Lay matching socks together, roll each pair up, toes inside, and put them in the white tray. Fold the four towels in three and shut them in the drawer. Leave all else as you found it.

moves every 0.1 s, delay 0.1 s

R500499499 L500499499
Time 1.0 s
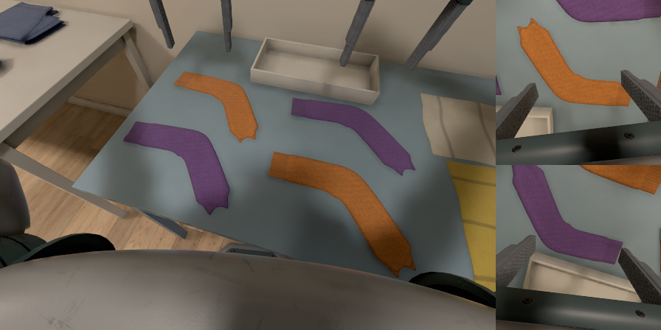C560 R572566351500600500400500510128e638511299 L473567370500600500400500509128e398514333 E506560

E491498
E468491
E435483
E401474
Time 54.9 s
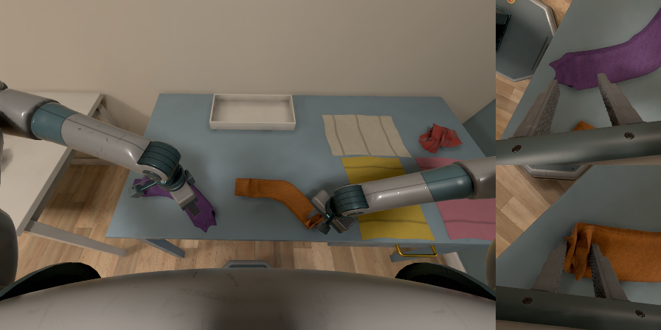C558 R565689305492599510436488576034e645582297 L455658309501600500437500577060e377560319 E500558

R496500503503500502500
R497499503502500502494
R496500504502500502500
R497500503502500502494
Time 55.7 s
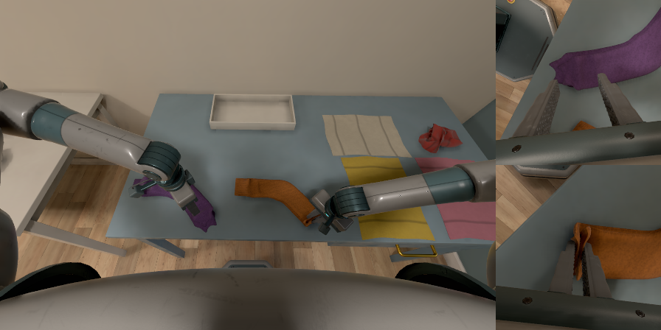C558 R563689307489599513437483576012e645582296 L455658309501600500437500577060e377560319 E500558

R500499499
R500500499500500500497
hold
hold
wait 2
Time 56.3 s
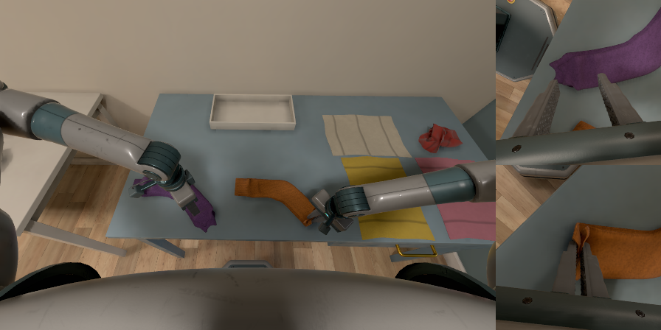C558 R563689307489598513437483576007e646582295 L455658309501600500437500577060e377560319 E500558

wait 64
R500499499498500498500
R500498500495501495500
R499497500491500492500
R498495501488500490500
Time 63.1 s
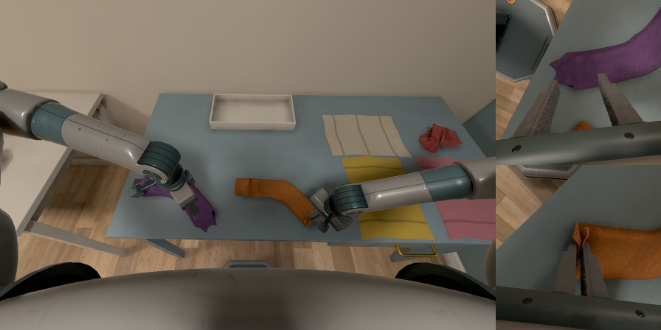C558 R563688308492599510437487576007e644582297 L455658309501600500437500577060e376560319 E500558

R498494501486500488500
R498494501485500487500
R498495500485500487500
R499496500485500487500
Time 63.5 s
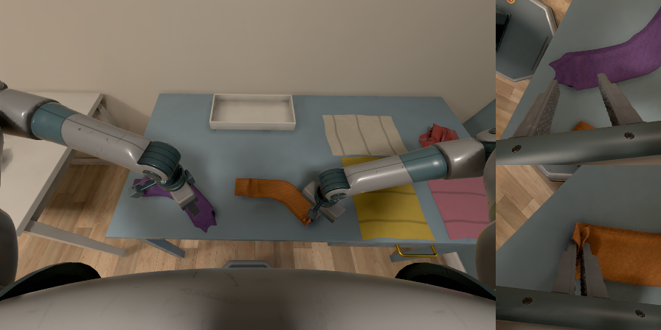C558 R563687308505600495436507577007e636580308 L455658309501600500436500577060e377560319 E500558

R499497500485500487500
R499497501485500487500
R498497501485500487500
R498497500485500488500e462501525
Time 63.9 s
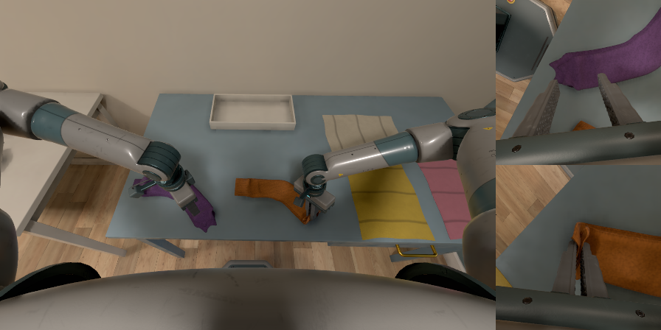C558 R563686308520596478439530574007e625580318 L455658309501600500437500577060e377560319 E500558

R498496500485500488500
R499496501485500488500
R499496501485500487500
R499496501485500487500
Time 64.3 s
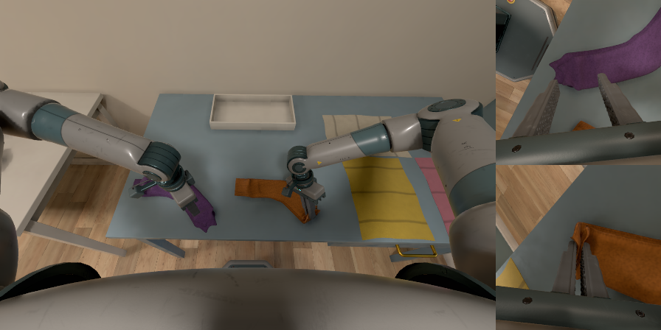C558 R562685309532587462445550567007e613581325 L455658308501600500437500577060e377560318 E500558

R498497500485500487500
R498498501485500488500
R498499501485500488500
R499499501485500488500
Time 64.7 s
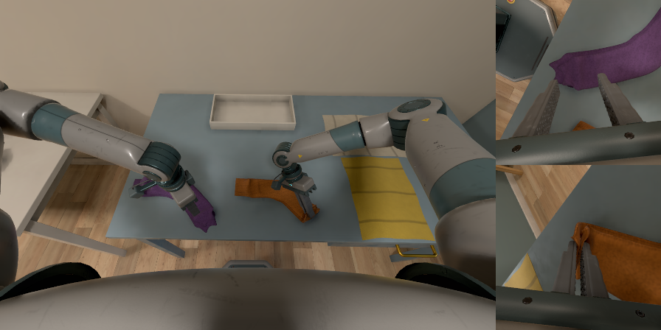C558 R562685309544573447454569556007e600584330 L455658308501600500437500577060e377560318 E500558

R499500500487500489500
R499500500490500492500
hold
hold
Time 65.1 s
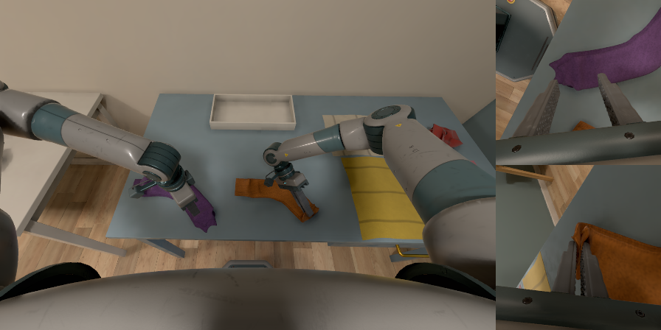C558 R562685310552559438463581545007e589590331 L455658308501600500437500577060e377560318 E500558

R501499499500499499500
hold
hold
hold
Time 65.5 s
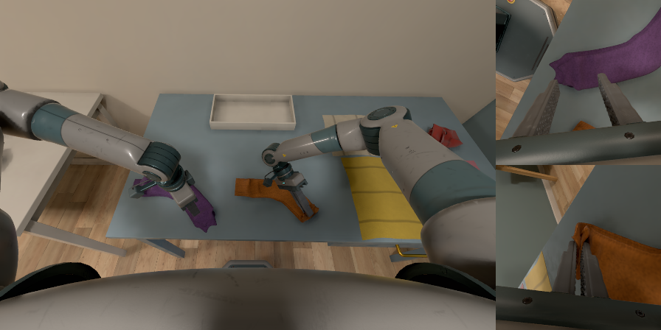C558 R561685310553558438463582544007e588591331 L455658308501600500437500577060e377560318 E500558

hold
hold
R502499499
hold
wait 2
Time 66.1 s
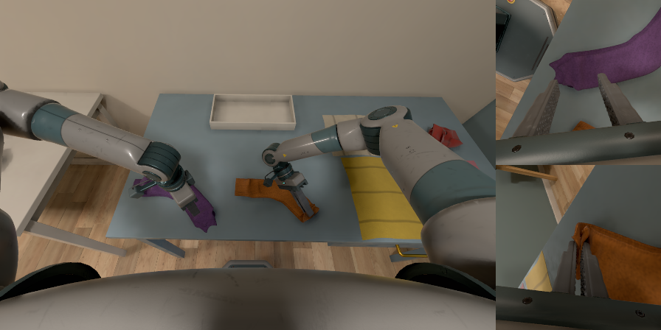C558 R562685310553558438463582544007e588591331 L455658308501600500437500577060e377560318 E500558

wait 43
R499498501
R497497503500501500500
R494496506499501500500
R492496509
R491498510
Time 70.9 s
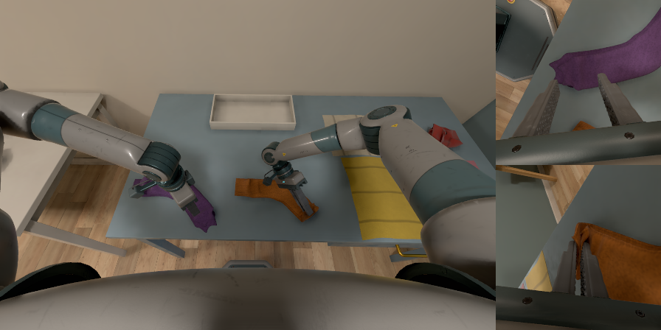C558 R561684311552557437464582544007e587591331 L455658308501600500437500577060e377560318 E500558

R491501510
R492503508
R494504506
hold
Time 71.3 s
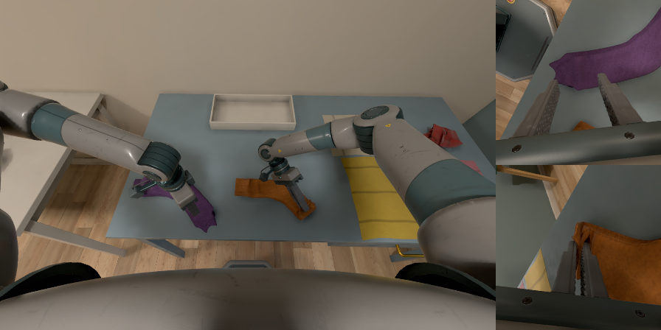C558 R558684314552557436464582544007e583591332 L455658308501600500436500577060e377560318 E500558

R499501501
R500500500
hold
hold
hold
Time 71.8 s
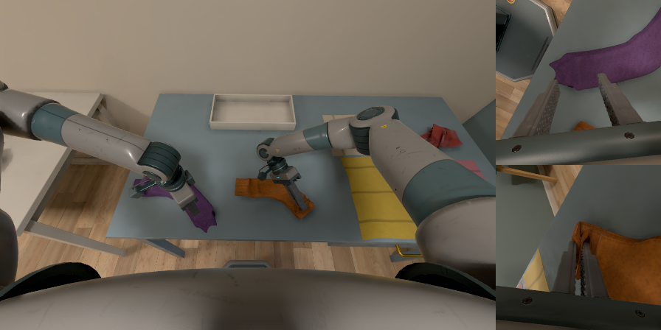C558 R557685316552557437464582544007e581592332 L455658308501600500437500577060e377560318 E500558

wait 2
R502497498500500500513
R503495497501500500500
R502495497
hold
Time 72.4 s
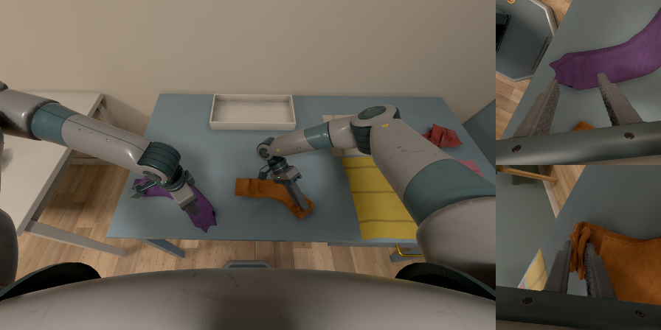C558 R557684315553557437464582544020e583591332 L455658308501600500437500577060e377560319 E500558

R501499499
hold
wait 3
R498499502
R494499506500500501500
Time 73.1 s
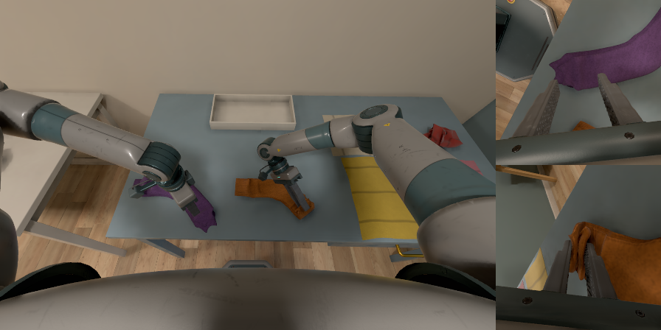C558 R557684315552557437464582544020e583591332 L455658308501600500437500577060e377560318 E500558

R491497511501500502500
R489494513502499503506
R492491510507499506500
R495489506511500509509
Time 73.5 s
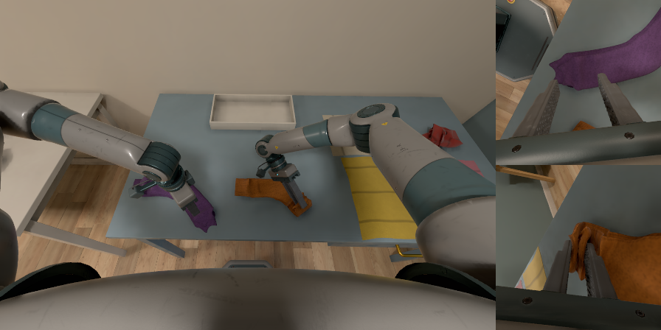C558 R555683318551559437462581545021e581590333 L455658308501600500436500577060e377560318 E500558

R498487502515500512500
R499486502516500513506
R500489500516500514500
R501492499516501514505
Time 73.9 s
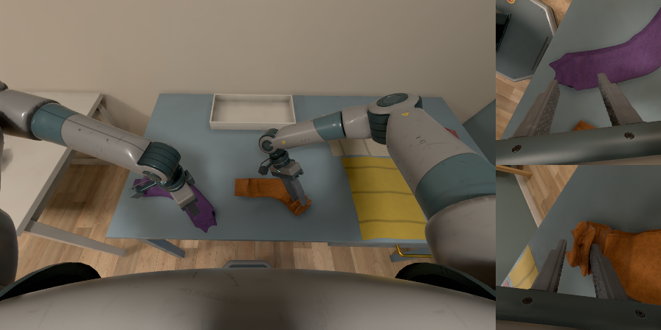C558 R553679320544573448453569556036e591583334 L455658308501600500437500577060e377560318 E500558

R502494497516501514500e541480491
R503495495516501514506
R505496492516500514500
R506496491515500513503
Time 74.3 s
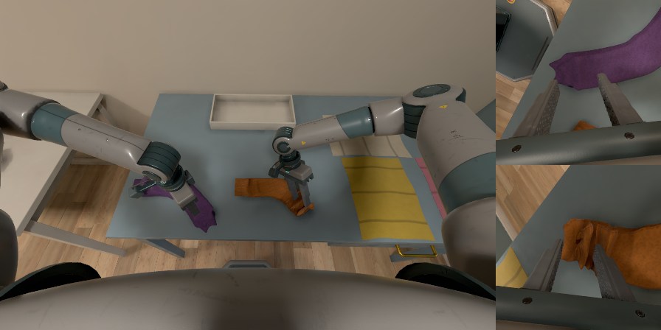C558 R554677320531587463444548567047e605575331 L455658308501600500437500577060e377560318 E500558

R506496491513500511500
R505496493510500509500
R503498495506500506500
hold
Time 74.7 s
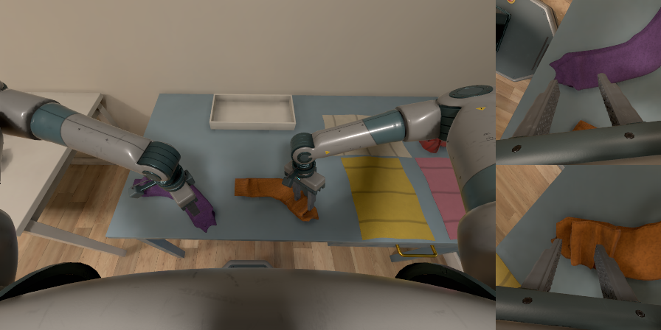C558 R555676317519596478438529573050e618572325 L455658308501600500437500577060e377560319 E500558

hold
R500499499
hold
hold
hold
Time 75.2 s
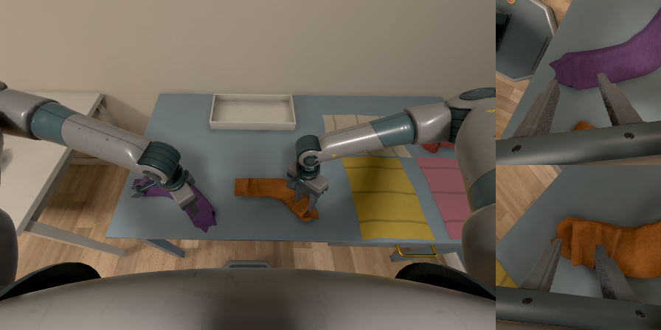C558 R556676317516597480438526574050e620572324 L455658308501600500436500577060e377560318 E500558

R499503501502500501497
R498507504505500503493
R496514507509501506500
R495519509512501509497
R495522508512501509500
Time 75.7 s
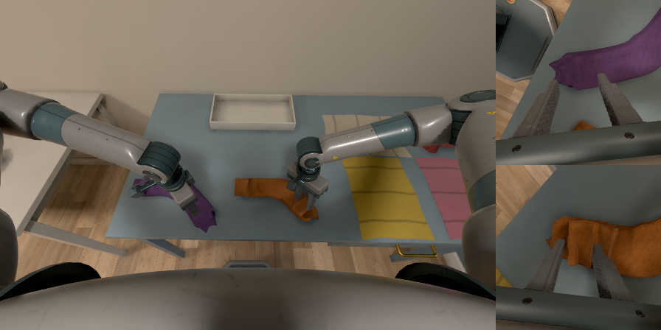C558 R555678318513598484437521575043e621573322 L455658308501600500437500577060e377560318 E500558

R496521506511500509500
R498518503508500507500
R499514501506500505500
R500509500
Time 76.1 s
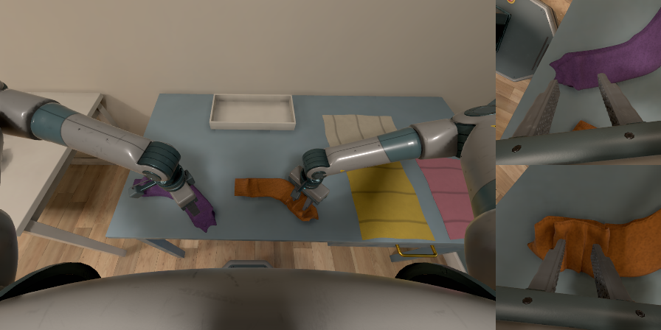C558 R554685321503600496436505577040e626578317 L455658308501600500437500577060e377560319 E500558

hold
hold
hold
hold
R500500499
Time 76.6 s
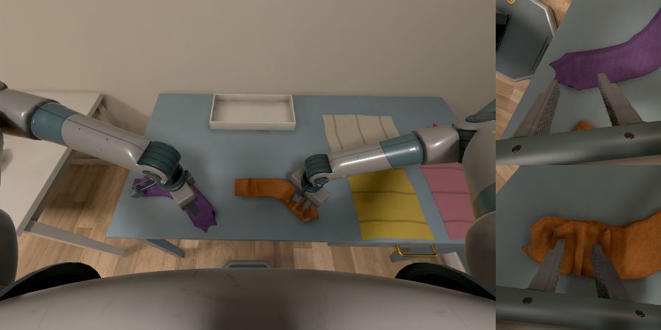C558 R554687321501600499436502577040e627580316 L455658309501600500436500577060e377560319 E500558

R500501499
hold
R500501499
hold
R500501499500500500493
hold
R500501499
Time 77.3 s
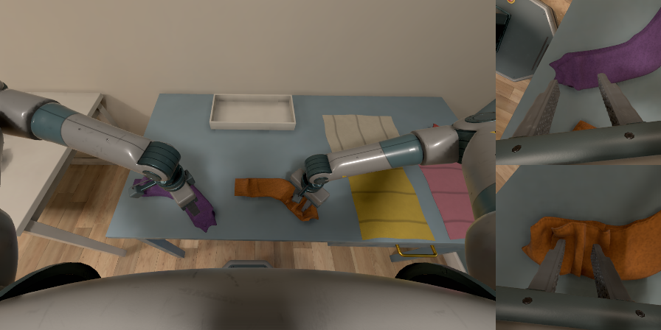C558 R554688321501600499436502577036e627580316 L455658309501600500437500577060e377560319 E500558

R500501499
R500501499500500500493
hold
hold
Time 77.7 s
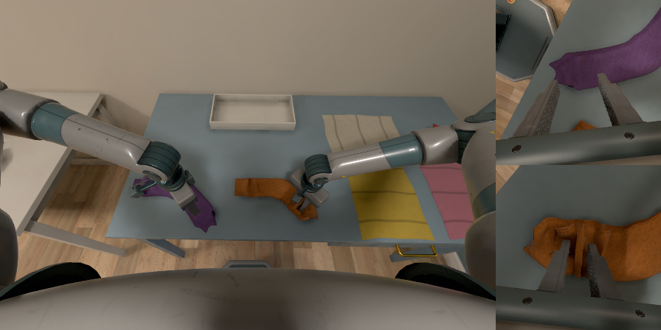C558 R554688321501600499436502577027e627580316 L455658309501600500437500577060e377560319 E500558

hold
R500501499501500500493
hold
R500502499501500500493
R500501499500500500500
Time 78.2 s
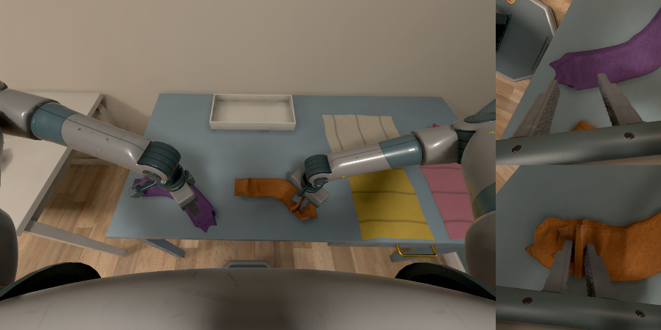C558 R554688321501600499436502577020e627581316 L455658309501600500437500577060e377560319 E500558

R500501499500500500495
hold
hold
hold
hold
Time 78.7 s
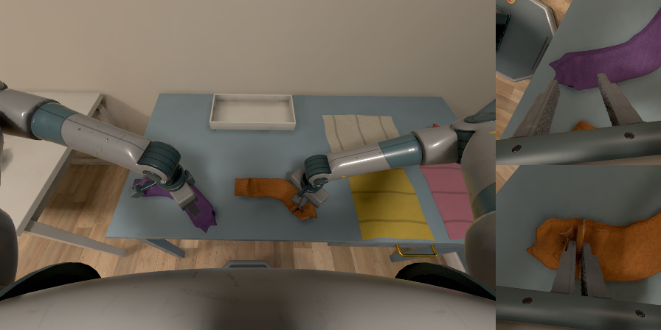C558 R554688321501600499436502577008e627581316 L455658309501600500437500577060e377560319 E500558

hold
hold
R500502499
hold
R500501499
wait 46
R501496499498500499500
R501492498496500497500
R502486497492500494495
R503480495490500492500
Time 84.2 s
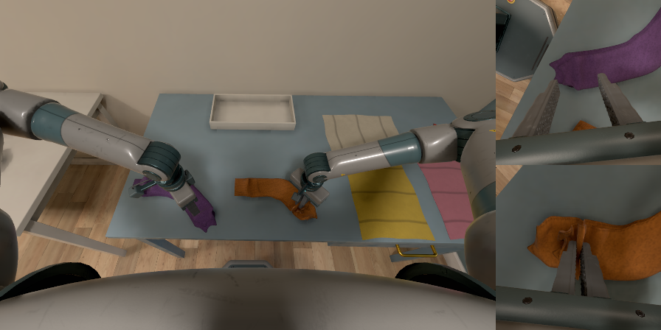C558 R554687321503600496437505577008e626580317 L455658309501600500437500577060e377560319 E500558

R504475493487499490500
R504474492486499489500
R505474492485500488500
R505475491485500488500
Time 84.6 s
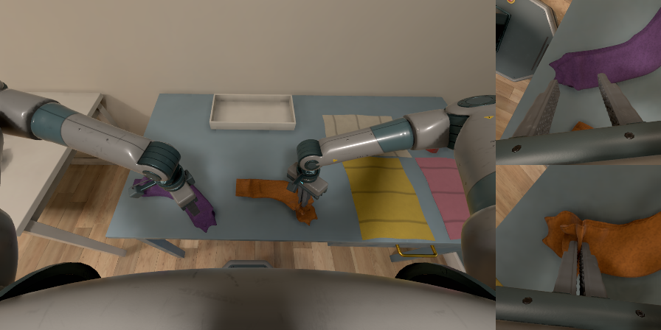C558 R555679319514597482438523575005e621575322 L455658308501600500437500577060e377560319 E500558

R505479492487500489500
R504484492490500492500
R503491495494500495500
R502495497
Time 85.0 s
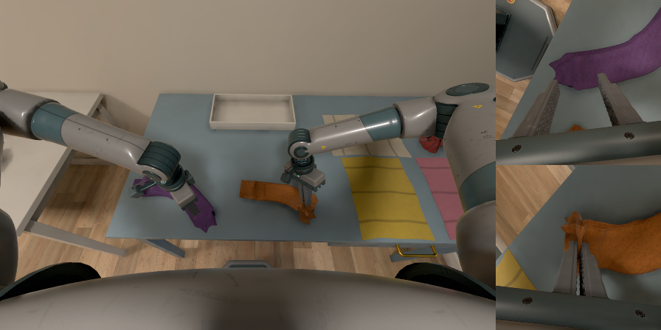C558 R557673316525592469441540570005e615572327 L455658308501600500437500577060e377560318 E500558

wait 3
R500500499
hold
R499502500
R498504501
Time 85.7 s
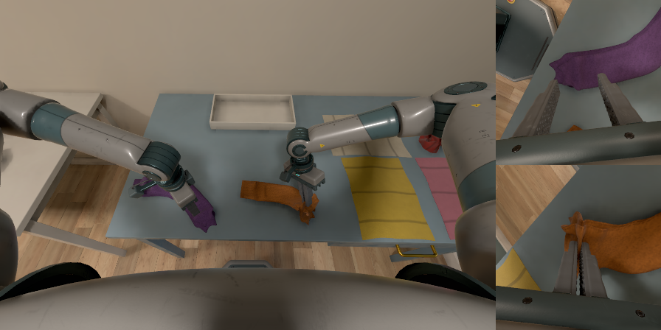C558 R557672316526591468442542570005e614572328 L455658308501600500437500577060e377560318 E500558

R496510503500500499500
R496515504
R496520504503500502500
R497523503508500506500
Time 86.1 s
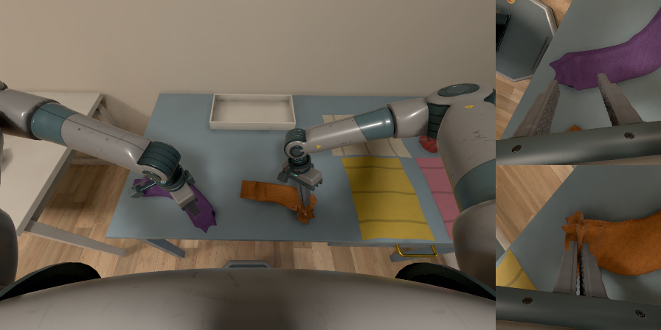C558 R556675317527591467442542570005e611574328 L455658308501600500436500577060e377560318 E500558

R498522501513500510500e520506487
R500520500516500513500
R501517499517500514500
R502515497517500514500
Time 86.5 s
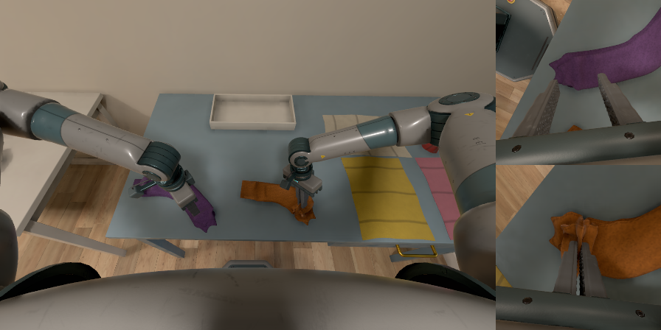C558 R555683318519596478439529574005e616577325 L455658308501600500437500577060e377560318 E500558

R502511496515500513500
R502508496512500511500
R502505497509500508500
hold
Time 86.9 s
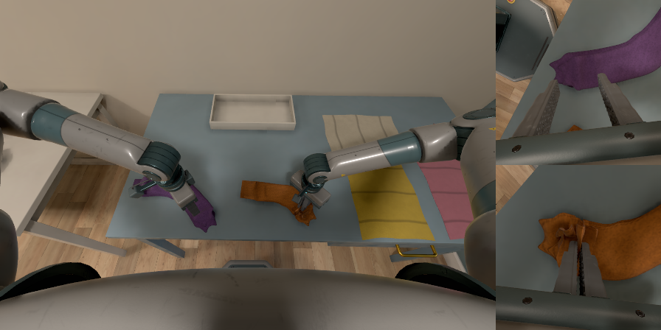C558 R556687318504600495436506577005e627579316 L455658309501600500437500577060e377560319 E500558

hold
hold
hold
R501501498500500499510
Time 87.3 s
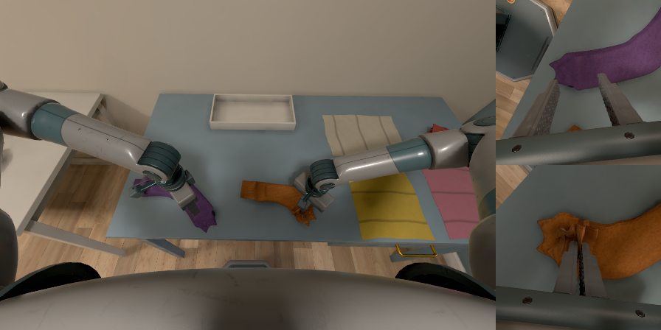C558 R556687318500600500436500577005e631580313 L455658309501600500436500577060e377560319 E500558

R502501497500500499506
R502500496500500500503
R503500495
R504500495499500500507
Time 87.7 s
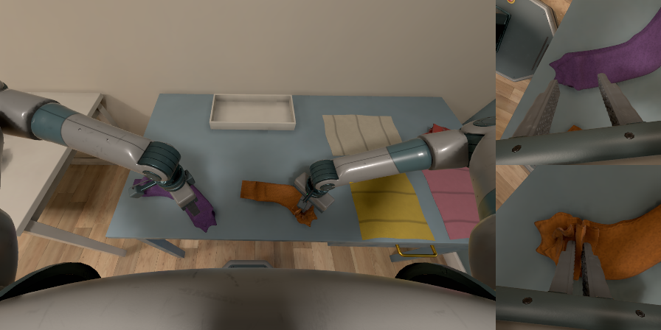C558 R556688317500600500436500577018e631580313 L455658309501600500437500577060e377560319 E500558

R504501494
R504500494499500499507
R504500494
R504500495500500500507
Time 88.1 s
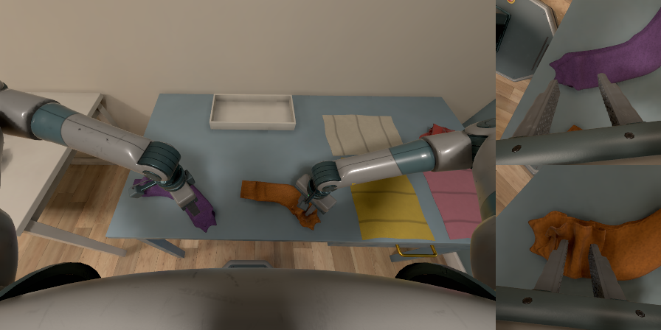C558 R557687316500600500436500577032e632580312 L455658309501600500437500577060e377560319 E500558

R504501495
R504500495500500500507
R503500494
R503500495
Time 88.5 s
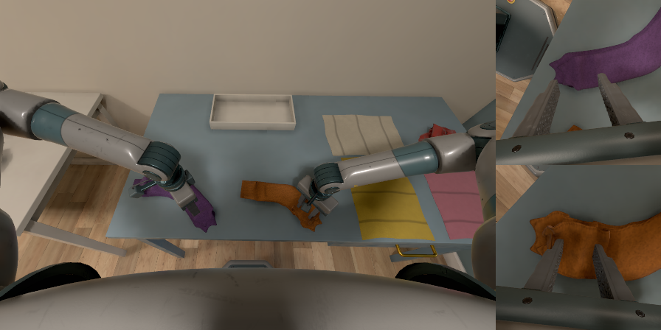C558 R558688314500600500436500577045e633580311 L455658309501600500437500577060e377560319 E500558

R502501496
hold
hold
hold
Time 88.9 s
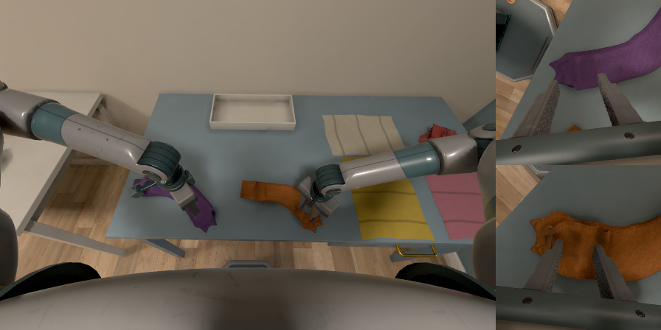C558 R559688313500600500436500577046e634580310 L455658309501600500437500577060e377560319 E500558

R500496499
R501492498500500500505
R501487498
R502483497501500500509
R503481495502500501500
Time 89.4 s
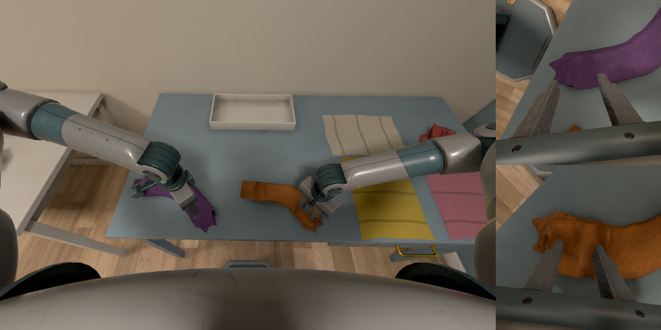C558 R559685313500600500436500577046e634579310 L455658309501600500437500577060e377560319 E500558

R505482492503500503510
R506486492503500503500
R506490492503500502500
R503494495
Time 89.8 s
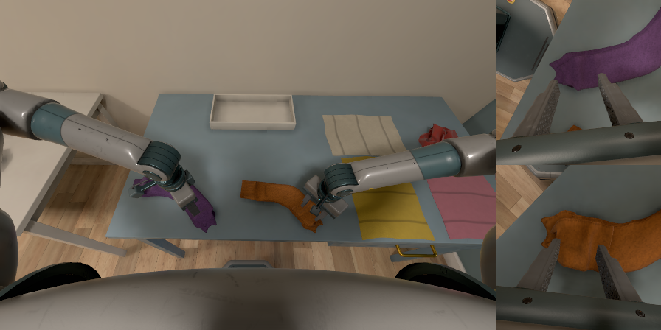C558 R561680311497600503436496577056e639576307 L455658309501600500437500577060e377560319 E500558

hold
hold
hold
hold
hold
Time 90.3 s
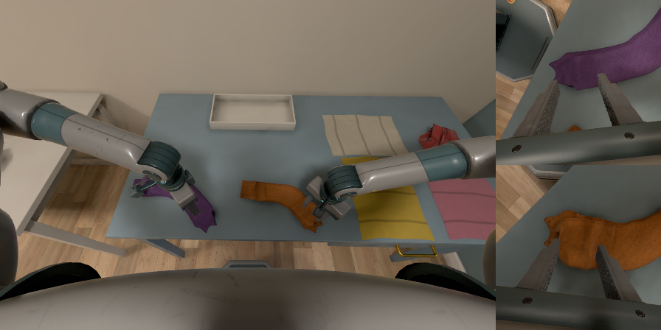C558 R562679310497600504436495577056e640576305 L455658309501600500436500577060e377560319 E500558

R499499498
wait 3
R502501497
R504503494500500501497
R507506489
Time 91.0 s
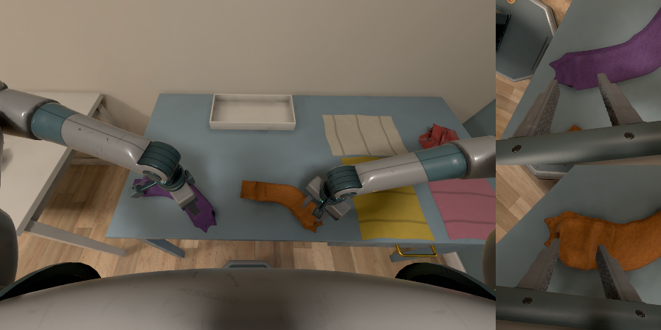C558 R562679310497600504436495577056e640576305 L455658309501600500437500577060e377560319 E500558

R509508485501500501500
R511509483502500501500
R511511484502500501495
R509514487502500502500
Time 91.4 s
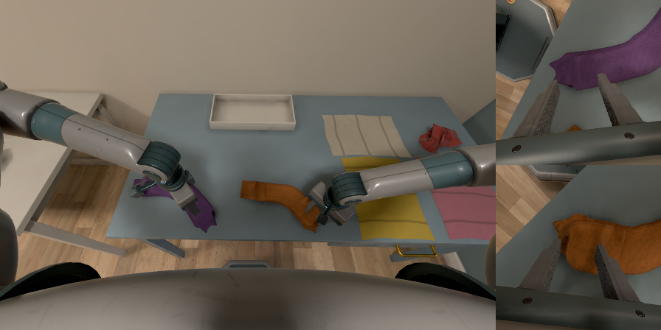C558 R565682306496600505436493577047e644578299 L455658309501600500437500577060e377560319 E500558

R506516490502500502500
R503516494502500502500e502506494
R501513497
R500508499
